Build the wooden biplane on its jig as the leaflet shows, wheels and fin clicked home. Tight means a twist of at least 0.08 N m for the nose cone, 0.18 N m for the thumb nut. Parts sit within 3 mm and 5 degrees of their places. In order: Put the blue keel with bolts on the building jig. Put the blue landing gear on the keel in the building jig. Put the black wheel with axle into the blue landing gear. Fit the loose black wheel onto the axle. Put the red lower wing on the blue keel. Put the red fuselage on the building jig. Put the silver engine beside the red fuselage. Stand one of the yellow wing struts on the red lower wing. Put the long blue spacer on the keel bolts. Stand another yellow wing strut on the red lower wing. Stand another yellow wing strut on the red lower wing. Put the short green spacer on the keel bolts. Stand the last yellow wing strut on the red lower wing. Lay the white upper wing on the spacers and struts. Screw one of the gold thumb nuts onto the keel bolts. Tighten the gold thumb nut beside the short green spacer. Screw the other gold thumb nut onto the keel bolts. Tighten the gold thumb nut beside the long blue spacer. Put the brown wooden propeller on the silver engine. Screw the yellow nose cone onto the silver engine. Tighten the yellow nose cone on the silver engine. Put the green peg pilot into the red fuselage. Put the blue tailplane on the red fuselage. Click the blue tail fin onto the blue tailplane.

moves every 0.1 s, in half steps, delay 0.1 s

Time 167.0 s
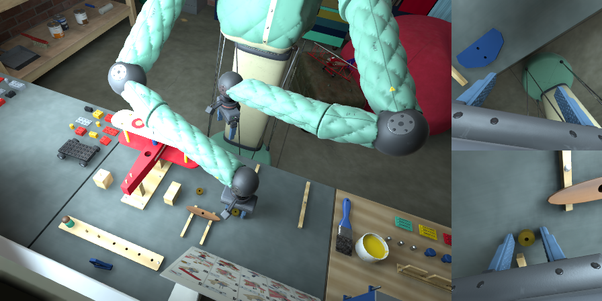C552 R525713352499600500406500535045e430631431 L514689432500600500459500591101e610600360

R499498503500500500460 L499498503500500500460
R499496503500500500465 L499498503500500500460
L499498503500500500478
hold
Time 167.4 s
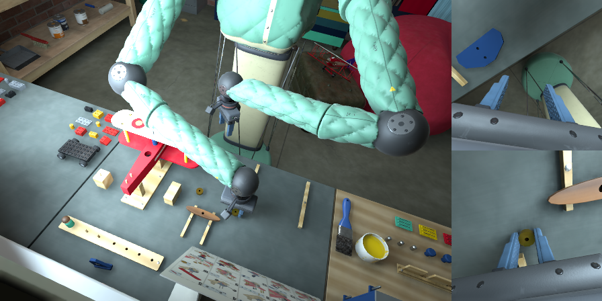C552 R525713352500600500406500535026e430631431 L514689432500600500459499591055e610600360

hold
hold
R499492503
R497464503
R492434508500498500500e482470488
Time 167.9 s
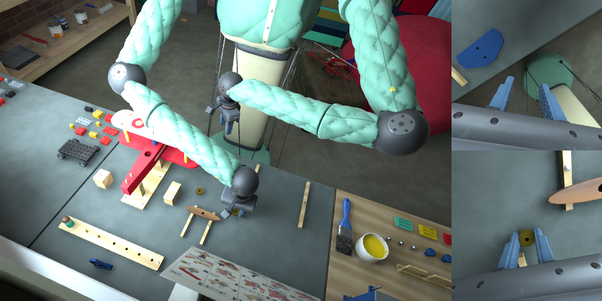C552 R525712352500600500406500535026e430631431 L514689432500600500459499591045e610600360

R476414521500490500500
R456414539500478500500
R443412549500472500500
R436410554502470499500
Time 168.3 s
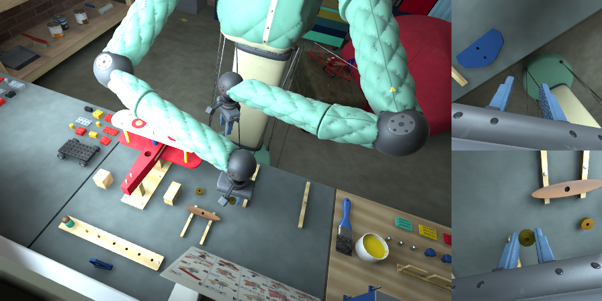C552 R519696357500600499403500525026e421624431 L514689432500600500459499591045e610600360

R440412557502468499500
R437412556502468499500
R439416555501470502500
R437412556501468502500
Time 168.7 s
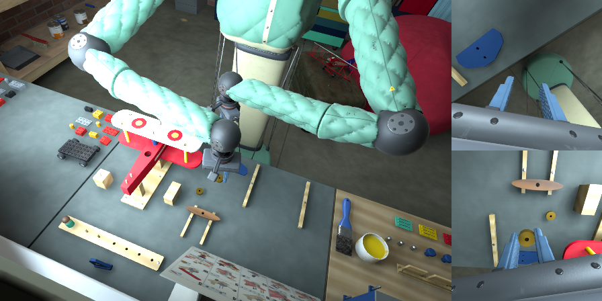C552 R506678367500600499400500504026e405614437 L514689432500600500459499591045e610600360

R436416558503468501500
R434420559502466499500 L504498498500498500500
R427430562502466499500 L512504473500492500500
R421442569500466500500 L523510442498486501500
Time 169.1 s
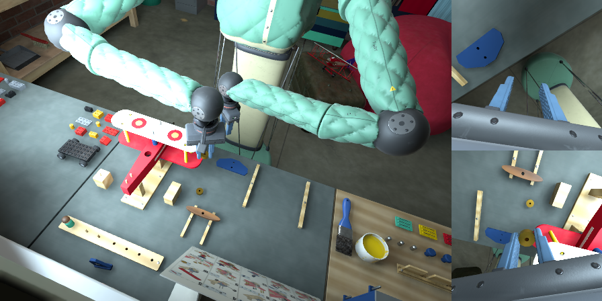C552 R495664377500600499401500484026e390603446 L514689432500600501458499591045e611600360

R418460573501468502500 L533514416498480501500
R414474577501470502500 L540516402500478500500e583470505
R412488578503470501500 L542516397500476500500e579468507
R412496578502470499500 L537516394500474500500e569474509
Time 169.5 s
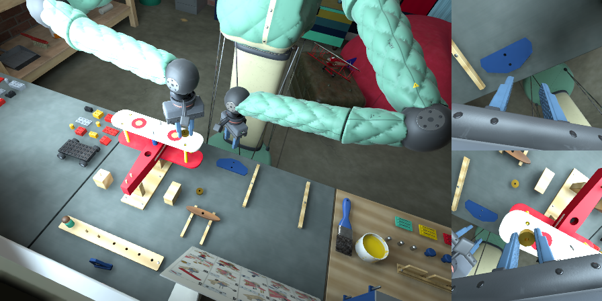C552 R476655394500600499408499460026e374594462 L521692414500600500445500584045e625597361

R416504574502468499500 L528514394500474500500e557482510
R419510570500470500500 L519512389500474500500e541486508
R434520559501474502500 L502508390500474500500e519488503
R450526546501482502500 L489506389498474501500e499492498
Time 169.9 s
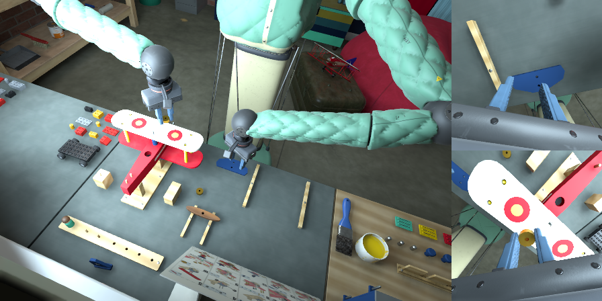C552 R459657408500600499419500441026e362588484 L525695391500600501431499572045e638592362

R475518524500490500500 L472504395498474501500e477498493
R491508510 L454506400498472501500e456506489
L431512427500470500500
L412520453500468500500
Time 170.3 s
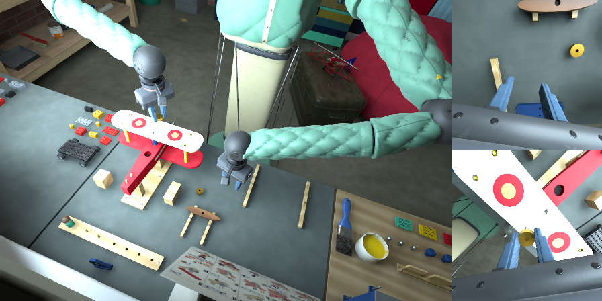C552 R454660413500600499423500436026e359587493 L518697370500600500418500558045e635591361

L401530493498470501500
L400532520498474501500e394548496
L416528532498480501500
L436522528498484501500
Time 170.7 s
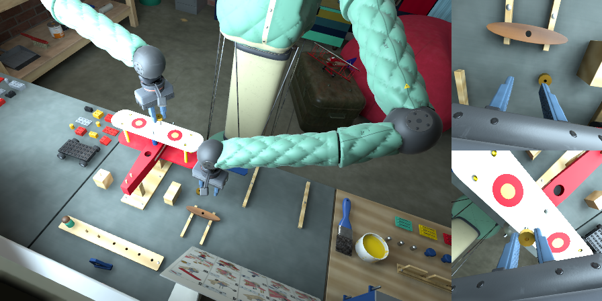C552 R454660413500600499423500436026e359587493 L498703369500600501408500540045e617599360

L468512516
L491502504
hold
L501498502500500500500
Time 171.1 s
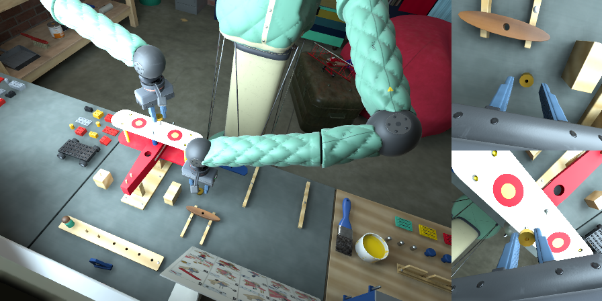C552 R454660413500600499423500436026e359587493 L492706371500600500406500535045e609603360

hold
L501496502
hold
R504496500
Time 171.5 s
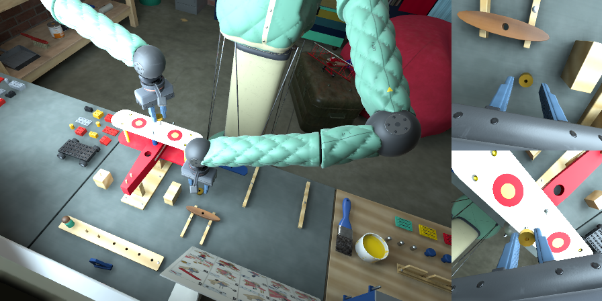C552 R454660413500600499423500436026e359587493 L491706371500600500406500535045e608603360

hold
hold
hold
hold
R503504503
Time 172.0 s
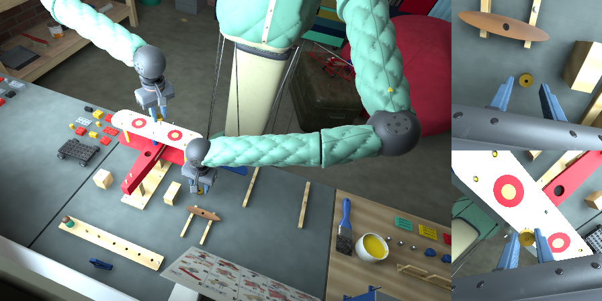C552 R454660412500600499423500436026e359587493 L492706371500600500406500535045e608603360

R503508503
R503510503
R503508501
R503508501
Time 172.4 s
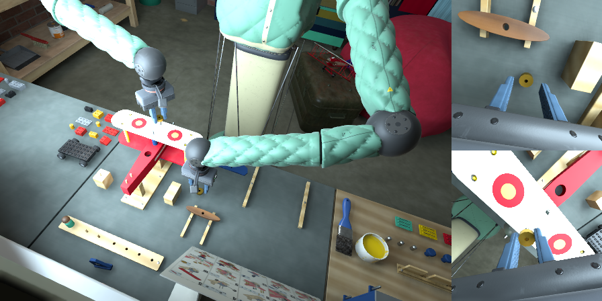C552 R454662413500600499423500436026e359588493 L491706371500600500406500535045e608603360

R503506501
R503502501
hold
hold
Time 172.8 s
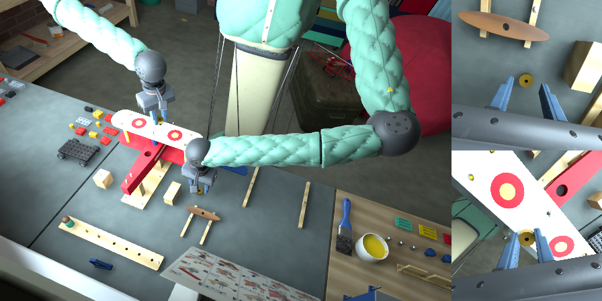C552 R454664413500600499423500436026e359589493 L491706371500600500406500535045e608603360

hold
hold
R504496500
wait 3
R503502501
R503508501
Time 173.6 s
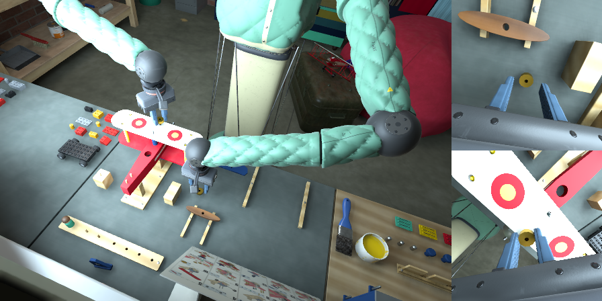C552 R455664413500600499423500436026e359589493 L491706371500600500406500535045e608603360

R503508503
R503506503503502501500
R503502501502514499500
R503500501500532500500
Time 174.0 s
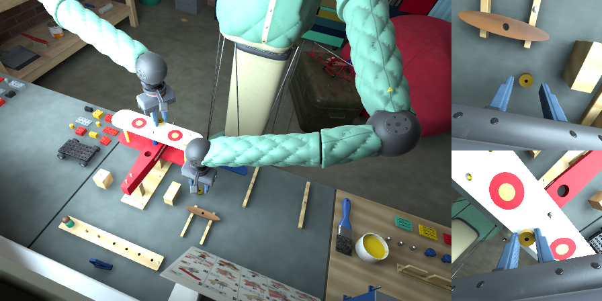C552 R455665413500600500423500436026e359590492 L491706371500600500406500535045e608603360

R503500501500564500500
R503500501500594500500
R503500501500610500500e505522502
R503500501500614500500
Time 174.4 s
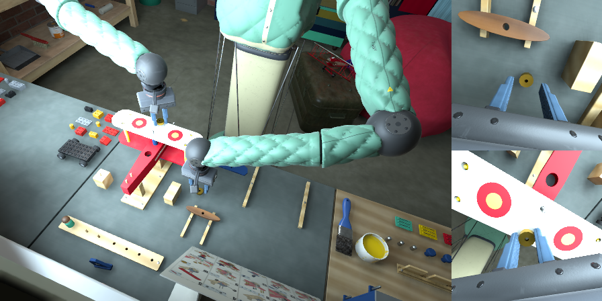C552 R455665413500600500407500464026e360593493 L492706371500600500406500535045e608603360

R503500501500616500500
R503500501500616500500
R503500501500614500500
R503500501500616500500
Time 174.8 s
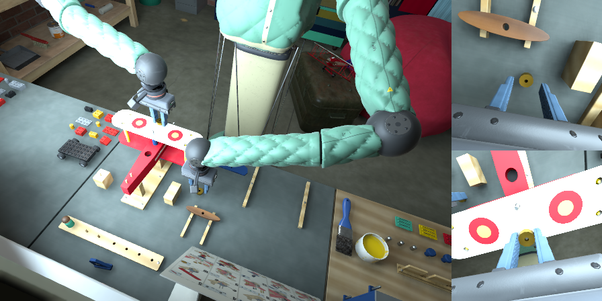C552 R455665413500600500413500550026e361597495 L491706371500600500406500535045e608603360

R503500501500616500500
R503500501500616500500e510526502
R504500500500614500500
R504500500500614500500
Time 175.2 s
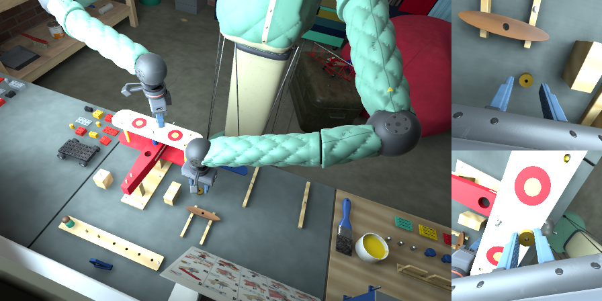C552 R455665413500600500477500597026e362603498 L491706371500600500406500535045e608603360

R503500501500614500500
R503500501500614500500
R503500501500614500500
R503500501500616500500
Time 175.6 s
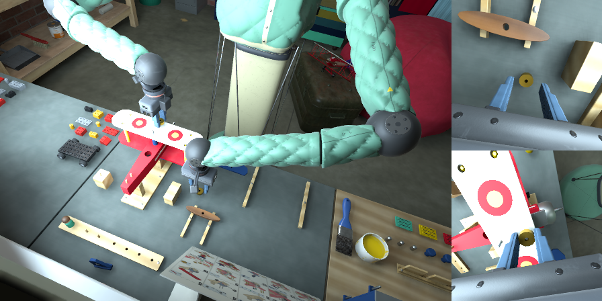C552 R455666413500600500553500585026e364609500 L491706371500600500406500535045e608603360

R503500501500614500500e515530504
R503500501500614500500
R503500501500614500500
R503500501500612500500
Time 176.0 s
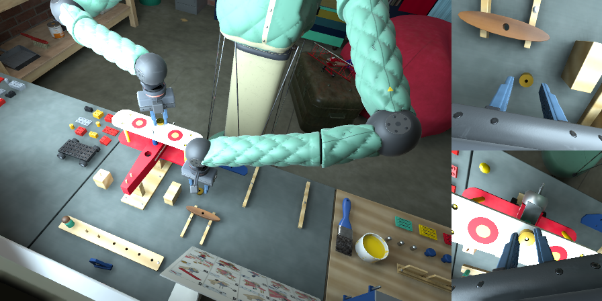C552 R455666413500600500598500518026e366615502 L491706371500600500406500535045e608603360

R503500501500616500500
R503500501500614500500e521538504
R503500501500612500500
R503500501500614500500
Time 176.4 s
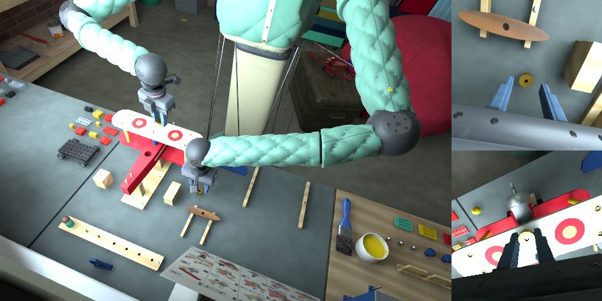C552 R455666413500600500582500442026e370622505 L491706371500600500406500535045e608603360

R503500501500614500500
R503500501500614500500e528544505
R503500501500614500500
R503500501500606500500
